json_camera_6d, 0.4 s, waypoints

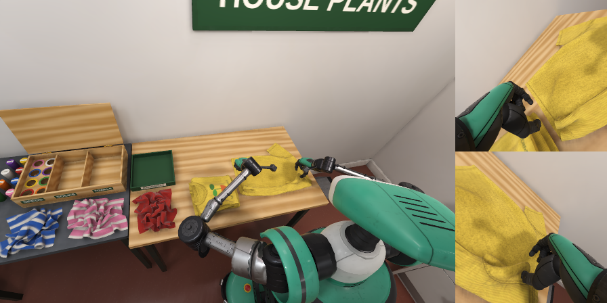R 402 118 1169, -9 66 75, -32 -73 61, 22, tips 15 21 124, 15 72 125, 6 44 74, -10 40 66, -21 39 59. L 79 114 1053, -16 67 73, 6 74 -67, 21, tips 15 -22 124, 15 -73 126, 6 -43 74, -10 -40 66, -21 -40 59. Base. Camera 971, 10 -64 -76
{"right": {"position": [0.402, 0.118, 1.169], "rotation": [-0.944, 0.179, -0.276, -0.316, -0.730, 0.606], "gripper": 0.022, "thumb": [0.015, 0.021, 0.124], "index": [0.015, 0.072, 0.125], "middle": [0.006, 0.044, 0.074], "ring": [-0.010, 0.040, 0.066], "little": [-0.021, 0.039, 0.059]}, "left": {"position": [0.079, 0.114, 1.053], "rotation": [0.986, 0.063, 0.153, 0.056, 0.741, -0.670], "gripper": 0.021, "thumb": [0.015, -0.022, 0.124], "index": [0.015, -0.073, 0.126], "middle": [0.006, -0.043, 0.074], "ring": [-0.010, -0.040, 0.066], "little": [-0.021, -0.040, 0.059]}, "base": [0.000, 0.000, 0.000]}

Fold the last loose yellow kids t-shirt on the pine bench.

{"right": {"position": [0.365, -0.037, 1.179], "rotation": [-0.935, 0.200, -0.293, -0.337, -0.754, 0.564], "gripper": 0.022, "thumb": [0.015, 0.022, 0.124], "index": [0.015, 0.071, 0.125], "middle": [0.006, 0.044, 0.074], "ring": [-0.010, 0.040, 0.066], "little": [-0.021, 0.039, 0.060]}, "left": {"position": [0.060, 0.024, 1.084], "rotation": [0.985, -0.032, 0.167, 0.130, 0.774, -0.620], "gripper": 0.021, "thumb": [0.015, -0.022, 0.124], "index": [0.015, -0.072, 0.126], "middle": [0.006, -0.044, 0.074], "ring": [-0.010, -0.040, 0.066], "little": [-0.021, -0.040, 0.058]}, "base": [0.000, 0.000, 0.000]}
